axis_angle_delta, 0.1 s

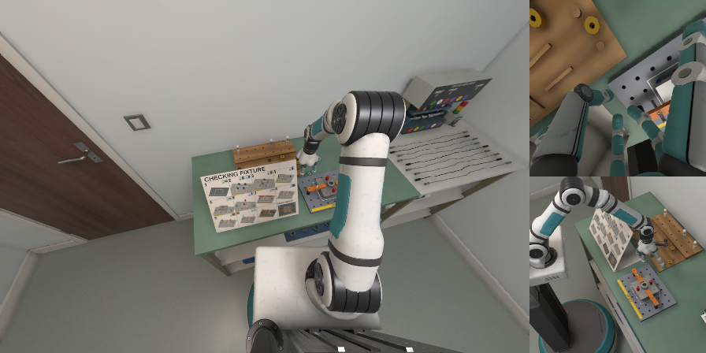R 601 -19 113, 1 0 -100, -96 -26 -1, 32, tips 0 -24 146, 112 -37 130, 14 19 147, -14 19 147, -112 -36 130. Base. Camera 17 187 861, 59 0 -81, 0 -100 0

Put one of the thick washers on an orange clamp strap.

position: 1.8 1.8 -0.7; rotation: 0.66 -0.75 -0.10 0.3; gripper: 3.2; thumb: 0.0 0.0 0.0; index: 0.0 0.0 0.0; middle: 0.0 0.0 0.0; ring: 0.0 0.0 0.0; little: 0.0 0.0 0.0
base: 0.0 0.0 0.0
